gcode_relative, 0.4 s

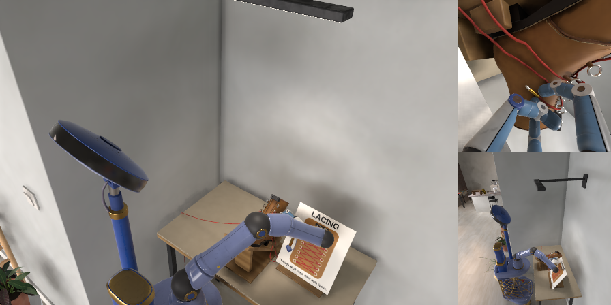R 557 -71 978, 13 94 -32, -16 34 93, 23, tips 0 28 98, 13 8 132, -14 8 133. Base. Camera -517 -618 2174, 65 50 -57, 62 -79 2

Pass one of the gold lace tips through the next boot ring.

G91 G1 X0.7 Y0.6 Z-3.4 A0.0 B0.0 C0.0 S23.4
M100 (thumb) 0.0 -1.1 -0.4
